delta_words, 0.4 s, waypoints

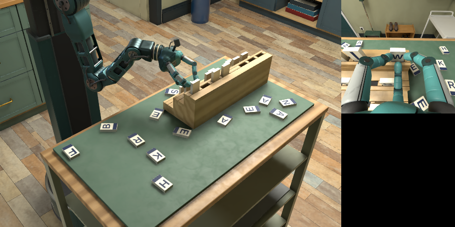R 70 753 1096, 62 42 -67, -78 45 -44, 20, tips 0 -23 152, 21 12 153, -7 4 147. Base. Camera 1776, 0 63 78, 100 0 0

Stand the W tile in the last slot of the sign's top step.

R right 0 open 31t500488500i509505499m478513505 B500500500
